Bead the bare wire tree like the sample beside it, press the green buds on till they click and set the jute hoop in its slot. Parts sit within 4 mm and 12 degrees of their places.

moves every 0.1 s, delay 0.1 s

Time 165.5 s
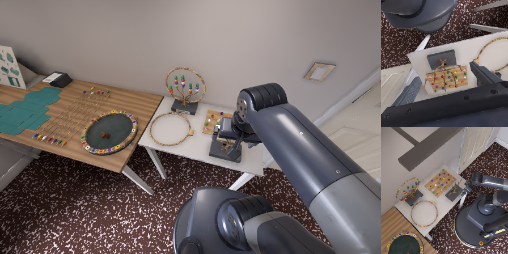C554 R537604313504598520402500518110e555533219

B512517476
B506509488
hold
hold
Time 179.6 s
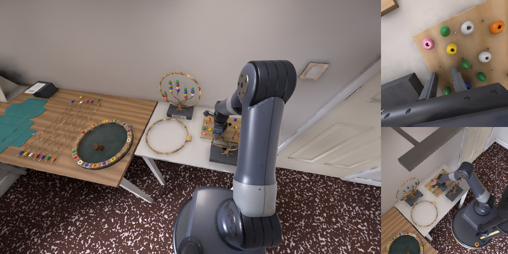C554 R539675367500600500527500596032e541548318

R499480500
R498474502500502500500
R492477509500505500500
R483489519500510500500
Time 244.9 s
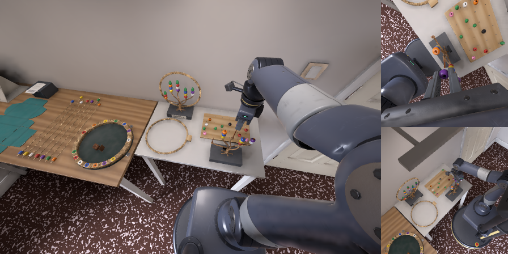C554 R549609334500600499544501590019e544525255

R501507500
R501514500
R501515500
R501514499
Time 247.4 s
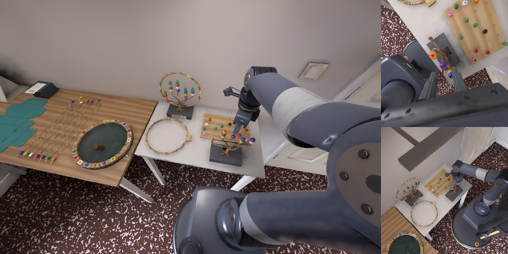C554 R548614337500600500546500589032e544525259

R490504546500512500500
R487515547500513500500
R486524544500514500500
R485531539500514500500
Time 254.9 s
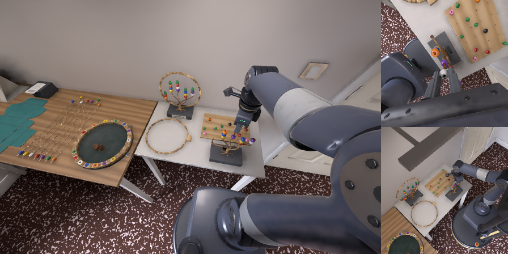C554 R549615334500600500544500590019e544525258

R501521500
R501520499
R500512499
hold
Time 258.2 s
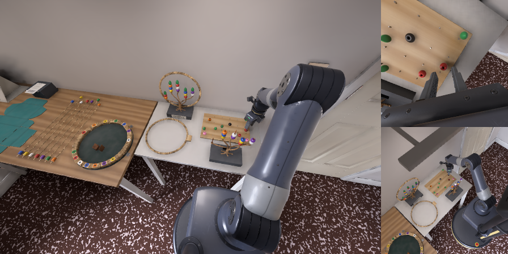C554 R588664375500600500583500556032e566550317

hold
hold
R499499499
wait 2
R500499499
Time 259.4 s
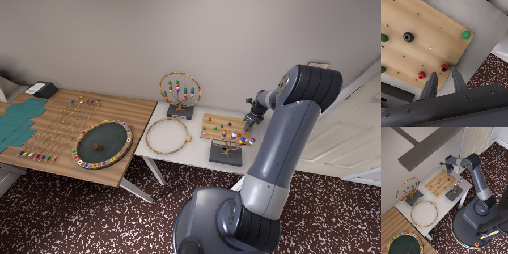C554 R587668375500600500583500556032e566551318

R500516499
R500513499
R500507499
hold
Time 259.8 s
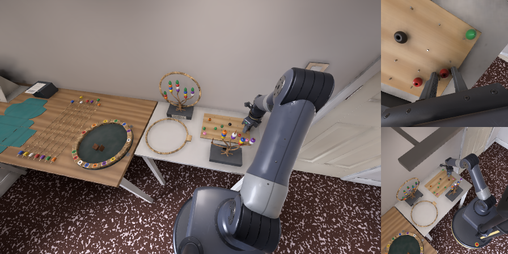C554 R587674375500600500583500556032e567555321

hold
R500499499500500500477
hold
hold
hold
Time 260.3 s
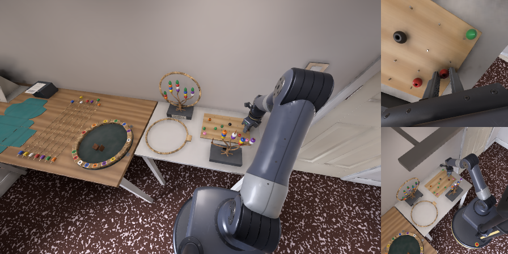C554 R587674375500600500583500556021e567555321

hold
hold
R500489499
R499478498
R492467493500497500500
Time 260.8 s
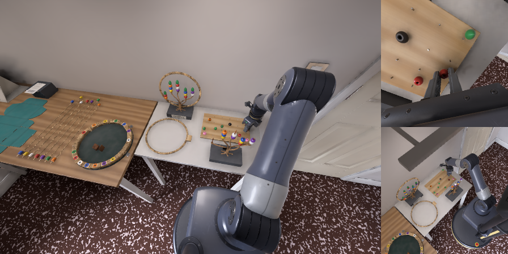C554 R587671375500600500583500556019e567554320

R484462486500494500500
R479458481500492500500
R476458479500491501500
R474458478499491501500
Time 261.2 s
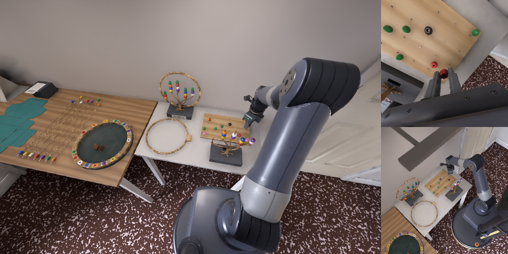C554 R580655369500600500577499564019e561544310

R474459477499491500500
R473458477500491500500
R473458478500491500500
R474459478500490500500
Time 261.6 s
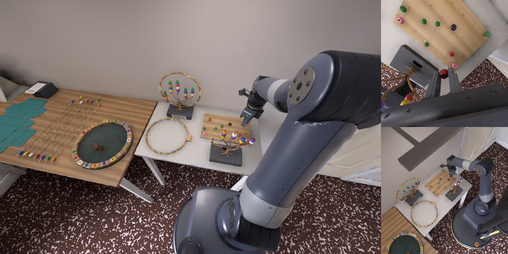C554 R568636359500600500568499574019e553533293

R474459477499490501500
R475460476499491501500
R475462474500490500500
R477467470500490500500
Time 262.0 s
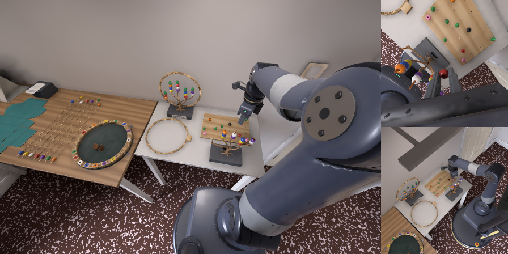C554 R557619349500600500556500583019e547527275

R479472467499491501500
R486483472499493501500
R492492479500495500500
R497498488
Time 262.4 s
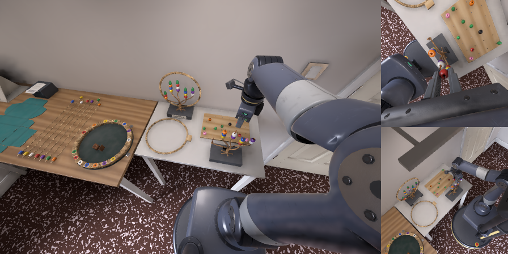C554 R549609336500600500545500589019e544525258

hold
R501500500499500501500
hold
R501500500500500500500
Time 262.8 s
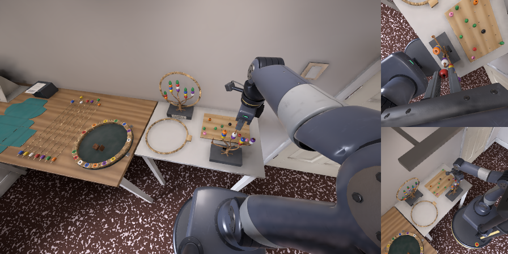C554 R549609334500600500544500590019e544525255

R501501500
R500506500
R500512501
R500513501
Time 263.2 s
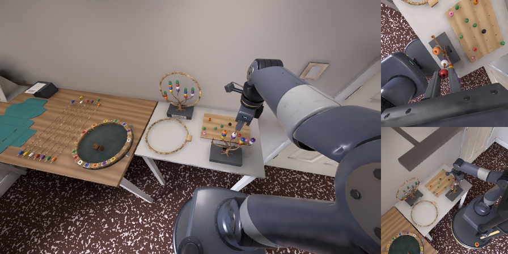C554 R549611334500600500544500590019e544525255

R501513500
R501512499
R501512500
R500514500
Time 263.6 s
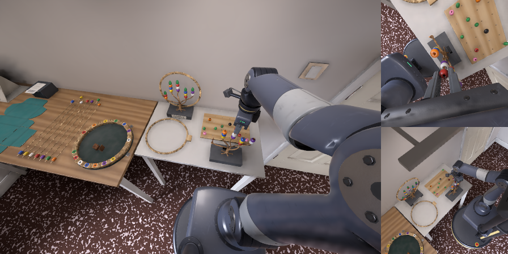C554 R549617334500600500544500590019e544525258

R500514499
R500509499
R501503500
hold
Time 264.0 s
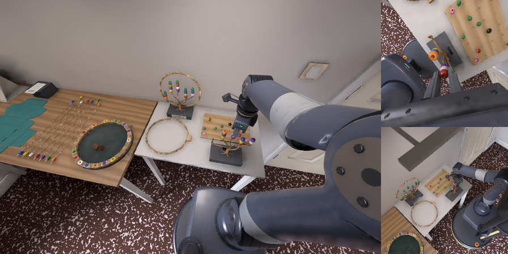C554 R548621334500600500544500590019e544525260

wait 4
R501500500
hold
hold
R500500500500500500513
hold
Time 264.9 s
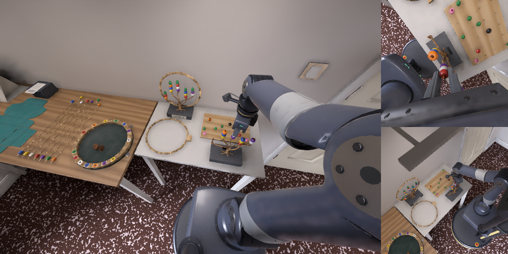C554 R549621335500600500544500590020e544525260

hold
hold
R501498499
R501489499
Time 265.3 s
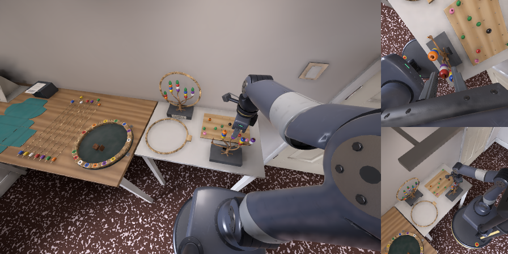C554 R549621335500600500544500590032e544525261

R500479503500499500500
R499478518500494500500
R497484534500488500500
R495496546500484500500
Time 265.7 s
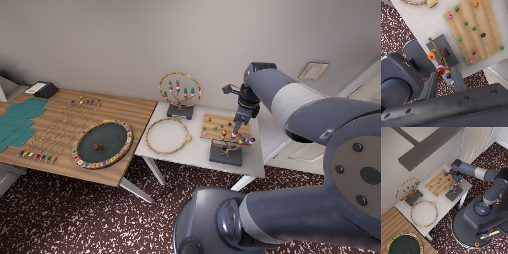C554 R548613340500600500538500593032e544525261

R493508552500481500500
R491518551500480500500
R490526548501479500500
R490533543501479501500
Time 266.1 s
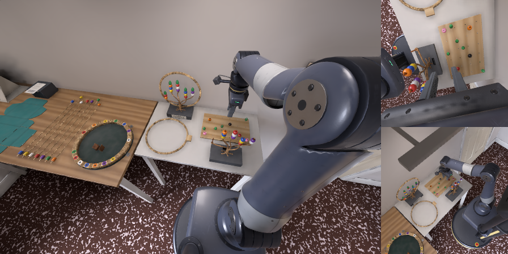C554 R545618362500600499510501599032e544528281

R489539538500480501500
R489544533501481500500
R489545529501481500500
R489546528501481500500
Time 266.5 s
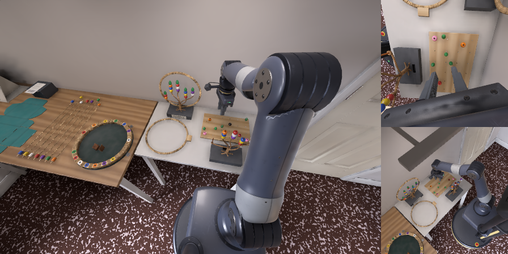C554 R540635378500600499480501598032e543537302

R488546529501482501500
R488544528501482501500
R490542526501483500500
R493532520501487500500
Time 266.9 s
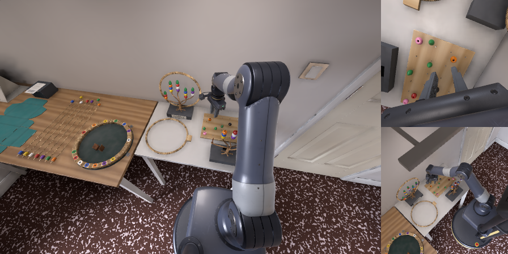C554 R534655391500600499453501588032e540550320

R495522513501491500500
R497510506
hold
R501499499
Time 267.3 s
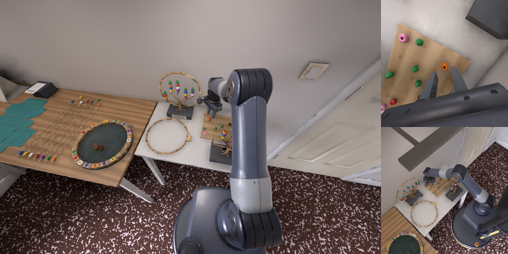C554 R532664396500600500444500583032e538558327

hold
hold
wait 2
R501498498
hold
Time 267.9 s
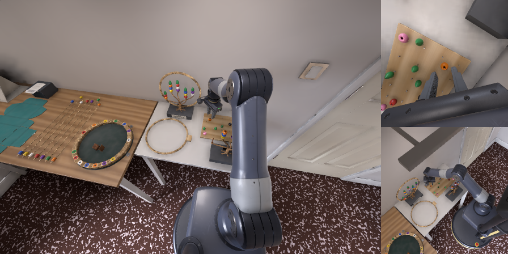C554 R533664396500600500444500583032e538558327

hold
hold
R500506499
R499513500
R499517500
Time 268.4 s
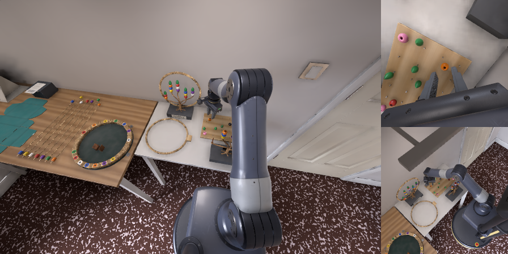C554 R532665396500600500444500583032e538558328

R500517499
R501516499
R501513499
R501507499
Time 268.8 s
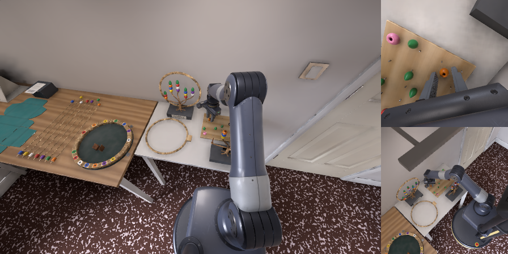C554 R532673397500600500444500583032e538562331

hold
hold
R500499499500499500477
hold
hold
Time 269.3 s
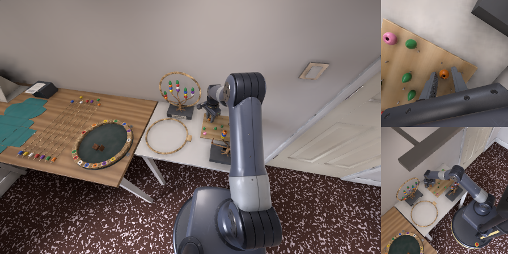C554 R532674397500600500444500583030e538564331

hold
hold
hold
R501489499
R501477501500499500500
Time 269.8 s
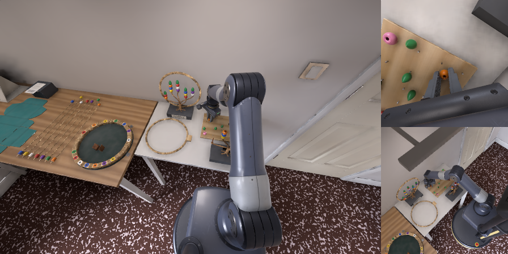C554 R532674397500600500443500582019e537564331

R503468510500491501500
R505465520500482501500
R506466522500475500500
R505468518500471500500
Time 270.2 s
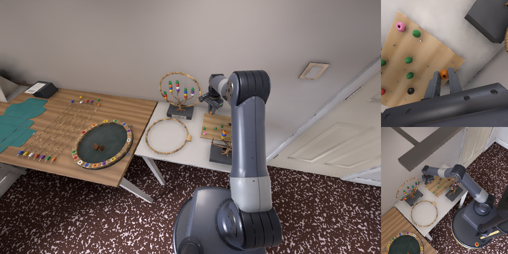C554 R533660403500600500429500570019e539561329

R504472507500470500500
R502475496500470500500
R500477484500470500500
R499481473500470500500
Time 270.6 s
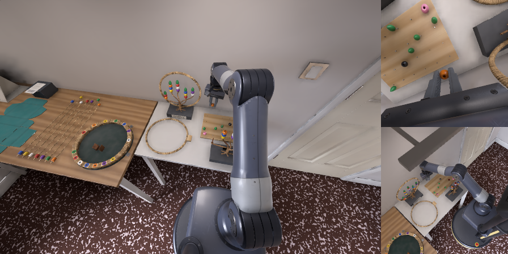C554 R535648404500600500405500532019e539559328

R497484461500469500500
R496486453500470500500
R495486448500470501500
R495487447499470501500
